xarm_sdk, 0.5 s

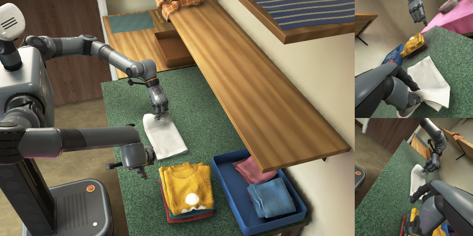R 423 -345 130, 13 -3 -99, 31 95 1, 28, tips 17 16 124, 26 77 125, 6 44 75, -13 41 66. L 553 -16 71, 3 -14 -99, -22 96 -14, 0, tips 16 -36 124, 24 -54 126, 6 -45 63, -14 -42 56. Base. Camera 336 -1094 1070, 20 71 -68, 96 -29 -2
right.set_servo_cartesian([422.6, -345.4, 130.1, 179.4, 7.6, 161.9])
right.set_gripper_position(245)
right.move_thumb(16.6, 15.9, 123.6)
right.move_index(26.2, 76.6, 124.8)
right.move_middle(5.6, 43.5, 74.6)
right.move_ring(-13.1, 40.6, 66.3)
left.set_servo_cartesian([553.0, -15.9, 70.8, -171.9, 0.0, -167.1])
left.set_gripper_position(0)
left.move_thumb(15.7, -35.9, 124.0)
left.move_index(24.0, -53.8, 125.9)
left.move_middle(5.6, -45.0, 63.3)
left.move_ring(-13.5, -42.3, 56.4)
base.move(0.0, 0.0, 0.0)

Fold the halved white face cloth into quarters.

right.set_servo_cartesian([422.6, -345.6, 129.9, 179.4, 7.5, 161.9])
right.set_gripper_position(246)
right.move_thumb(16.7, 15.6, 123.6)
right.move_index(26.4, 76.7, 124.7)
right.move_middle(5.6, 43.3, 74.4)
right.move_ring(-13.5, 40.6, 65.9)
left.set_servo_cartesian([555.3, -57.4, 94.4, -171.8, 0.1, -167.1])
left.set_gripper_position(1)
left.move_thumb(18.3, -54.0, 117.5)
left.move_index(22.2, -33.6, 117.4)
left.move_middle(5.6, -45.0, 63.2)
left.move_ring(-13.5, -43.1, 56.6)
base.move(0.1, 0.0, 0.0)
